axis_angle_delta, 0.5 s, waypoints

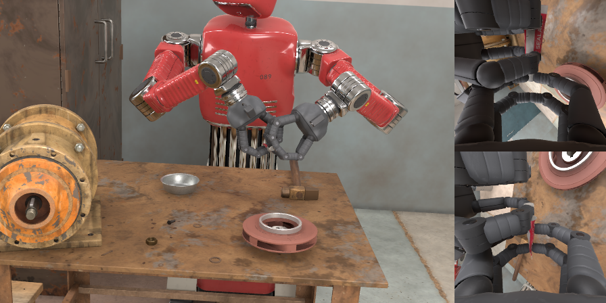R 692 61 174, 1 58 -82, 27 -79 -55, 4, tips 18 -9 130, 18 11 130, -18 9 131, -18 -7 131. L 758 60 195, 29 -76 -58, 7 62 -78, 4, tips 18 11 130, 18 -9 131, -18 -5 129, -18 5 129. Camera 2022 -14 561, -96 -2 -28, -4 100 5

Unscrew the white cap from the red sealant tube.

right position: 0.1 -0.3 -0.2; rotation: -0.95 -0.20 -0.23 10.6; gripper: 0.0; thumb: 0.0 1.6 -1.1; index: -0.1 -2.4 -1.7; middle: -0.1 -2.9 -2.6; ring: -0.1 2.7 -2.3
left position: 0.0 0.2 0.0; rotation: 0.96 0.18 0.21 10.8; gripper: 0.0; thumb: 0.0 -1.6 -1.2; index: -0.1 2.7 -2.2; middle: 0.0 2.4 -2.0; ring: 0.0 -2.3 -1.8
